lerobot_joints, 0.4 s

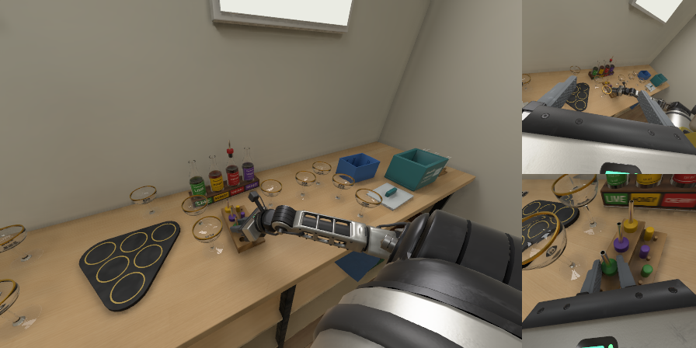R joints -4 51 -17 112 -147 34 16, 477 -278 46, 77 26 -58, 32 -95 0, 27. L joints 116 84 -60 112 -45 68 3, 343 237 568, 52 -78 -33, -78 -60 19, 110. Torso joints 481. Base. Head -42 32. Camera 107 -60 526, 63 -56 -53, -67 -75 0
{"right_j1.pos": -4.1, "right_j2.pos": 51.5, "right_j3.pos": -17.1, "right_j4.pos": 111.9, "right_j5.pos": -146.6, "right_j6.pos": 34.0, "right_j7.pos": 16.4, "right_grip.pos": 25, "left_j1.pos": 115.7, "left_j2.pos": 83.7, "left_j3.pos": -59.9, "left_j4.pos": 112.2, "left_j5.pos": -45.4, "left_j6.pos": 68.4, "left_j7.pos": 2.7, "left_grip.pos": 100, "t1.pos": 481.3, "forward.pos": 0.0, "left.pos": 0.0, "turn_left.pos": 0.0, "pan.pos": -41.7, "tilt.pos": 32.2}

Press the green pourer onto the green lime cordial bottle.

{"right_j1.pos": -1.9, "right_j2.pos": 55.5, "right_j3.pos": -14.9, "right_j4.pos": 117.8, "right_j5.pos": -144.4, "right_j6.pos": 40.0, "right_j7.pos": 20.4, "right_grip.pos": 0, "left_j1.pos": 115.7, "left_j2.pos": 83.7, "left_j3.pos": -59.9, "left_j4.pos": 112.2, "left_j5.pos": -45.4, "left_j6.pos": 68.4, "left_j7.pos": 2.7, "left_grip.pos": 100, "t1.pos": 481.2, "forward.pos": 0.0, "left.pos": 0.0, "turn_left.pos": 0.0, "pan.pos": -41.9, "tilt.pos": 32.1}
